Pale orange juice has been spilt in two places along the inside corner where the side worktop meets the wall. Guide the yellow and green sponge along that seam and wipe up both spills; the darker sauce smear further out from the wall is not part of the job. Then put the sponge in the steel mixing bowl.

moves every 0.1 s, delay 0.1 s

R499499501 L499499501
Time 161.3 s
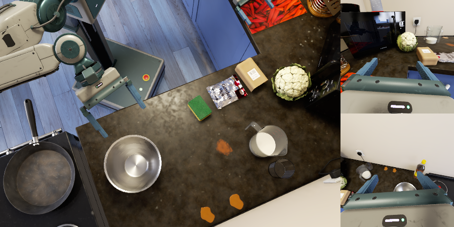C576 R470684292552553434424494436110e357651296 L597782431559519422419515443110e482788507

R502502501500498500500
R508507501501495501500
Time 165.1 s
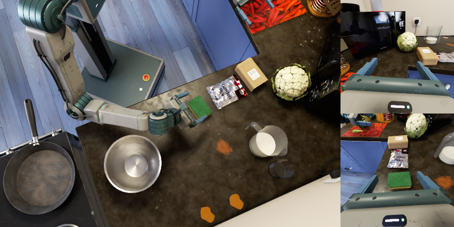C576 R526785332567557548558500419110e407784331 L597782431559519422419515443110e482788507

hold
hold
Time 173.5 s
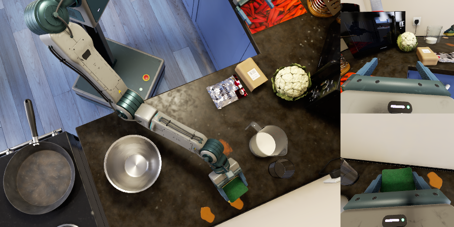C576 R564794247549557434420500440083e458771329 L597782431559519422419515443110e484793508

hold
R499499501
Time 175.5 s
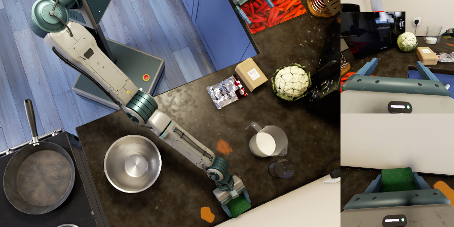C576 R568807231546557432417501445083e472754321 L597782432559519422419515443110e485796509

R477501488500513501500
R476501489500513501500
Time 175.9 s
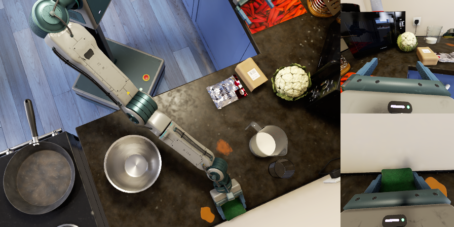C576 R562807227536557426410501457083e472754320 L597782432559519422419515443110e485796509

R475501492500514501500
R475501492500514501500
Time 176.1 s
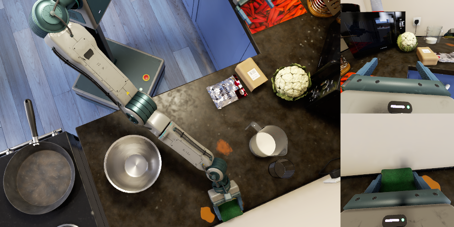C576 R559807226531557424407501463083e471755320 L597782432559519422419515443110e485796509

R475501493500514501500
R474501493500513501500
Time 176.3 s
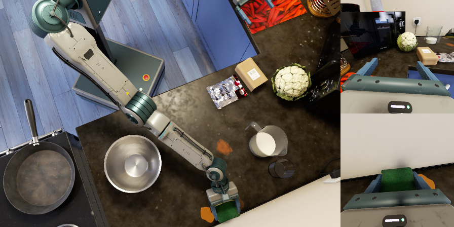C576 R556807225525558422405501470083e471755320 L597782432559519422419515443110e485796509

R474501494500513500500
R474501494500514501500
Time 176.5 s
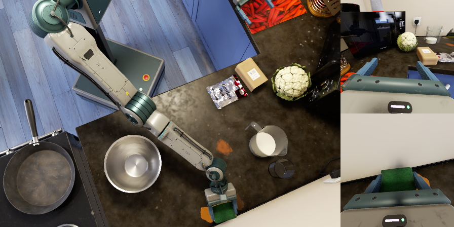C576 R552807224519558421403501477083e471756320 L597782432559519422419515443110e485796509

R474501494500514501500
R475501494500514501500
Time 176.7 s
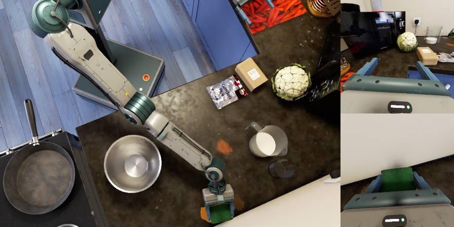C576 R549807223514557419401501484083e470757320 L597782432559519422419515443110e485796509

R474501494500513501500
R474501495500514501500
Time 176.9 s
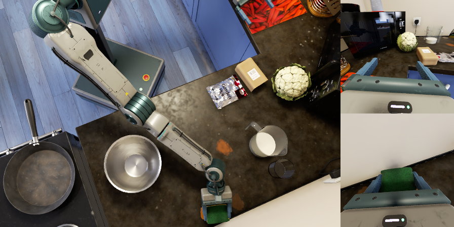C576 R545807222508557419400501491083e470756320 L597782432559519422419515443110e485796509

R475501496500513501500
R482501503500508500500
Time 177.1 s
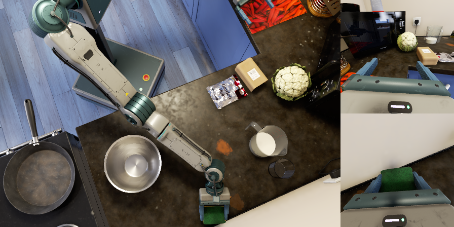C576 R542807221502557418400501498083e470756320 L597782432559519422419515443110e485796509

R491501511500501501500
R501501514500494501500
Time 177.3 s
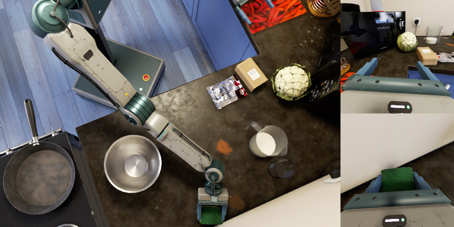C576 R539807221498557418400501503083e470756320 L597782431559519422419515443110e485796509

R509501514500490501500
R515500512500488500500
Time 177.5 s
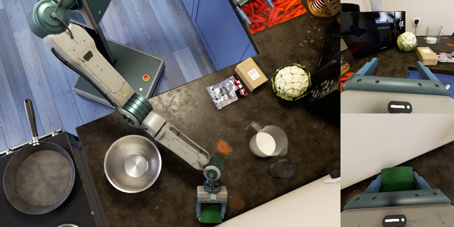C576 R540807223501557418400500499083e467760321 L597782431559519422419515443110e485796509

R518501512501488500500
R520500511501488500500
